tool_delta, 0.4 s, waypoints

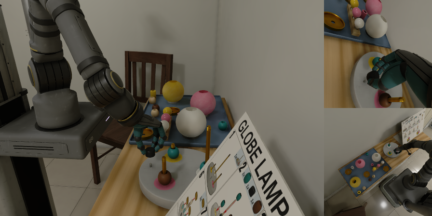R -40 329 535, 0 100 0, 83 0 56, 19, tips 13 22 104, 19 53 105, 4 54 105. Base. Camera 410, -1 38 93, 100 3 0

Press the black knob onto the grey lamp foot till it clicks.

R496496516501500501485t503516496i499489496m500495498 B500500500
